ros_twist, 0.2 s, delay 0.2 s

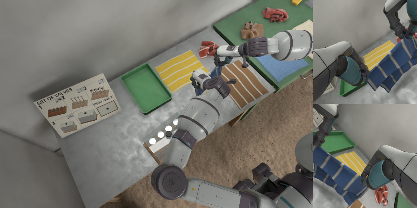R 793 -121 259, 11 4 -99, 93 35 12, 0, tips 20 46 154, 26 66 155, 5 62 155. L 755 66 258, 12 -2 -99, -99 11 -12, 0, tips 19 -48 152, 29 -58 153, 6 -59 153. Base. Camera 386 539 1268, 37 -20 -91, -58 -81 -6

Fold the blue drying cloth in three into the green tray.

right_twist: {linear: {x: 0.151, y: -0.066, z: 0.046}, angular: {x: 0.04, y: -0.07, z: 0.32}}
right_gripper: {position: 0.000}
right_thumb: {thumb_x: 0.000, thumb_y: 0.000, thumb_z: 0.000}
right_index: {index_x: 0.000, index_y: 0.000, index_z: 0.000}
right_middle: {middle_x: 0.000, middle_y: 0.000, middle_z: 0.000}
left_twist: {linear: {x: 0.067, y: -0.099, z: 0.046}, angular: {x: 0.00, y: -0.10, z: 0.29}}
left_gripper: {position: 0.000}
left_thumb: {thumb_x: 0.000, thumb_y: 0.000, thumb_z: 0.000}
left_index: {index_x: 0.000, index_y: 0.000, index_z: 0.000}
left_middle: {middle_x: 0.000, middle_y: 0.000, middle_z: 0.000}
cmd_vel: {linear: {x: 0.000, y: 0.000}, angular: {z: 0.00}}
